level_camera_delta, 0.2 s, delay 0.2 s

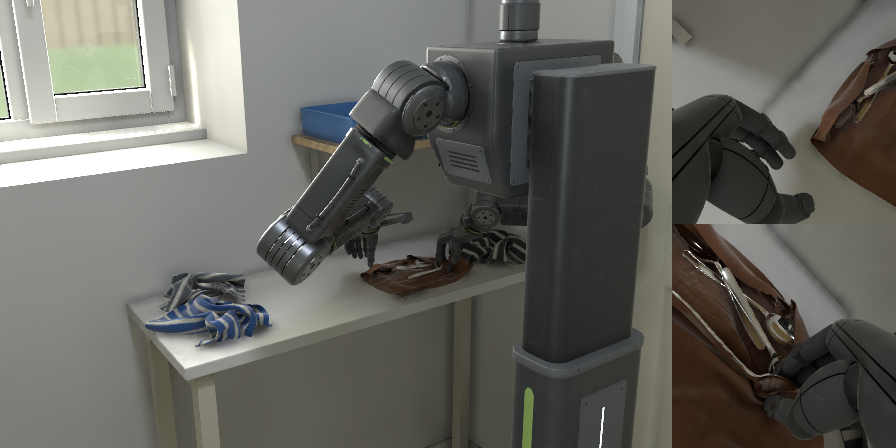R 253 605 1641, -4 100 6, -58 -7 81, 0, tips 14 36 102, 19 49 105, 5 48 104, -9 36 47, -18 35 43. L 53 533 1519, 4 98 19, 24 17 -95, 30, tips 13 -18 104, 18 -61 105, 3 -61 105, -11 -61 102, -23 -62 92. Base. Camera 1420, -1 29 96, 100 3 0

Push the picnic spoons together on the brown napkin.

R498485499500499501500t500510496i499492497m500493497r500499500l500500500 L500500500t500500500i500500500m500500500r500500500l500500500 B500500500
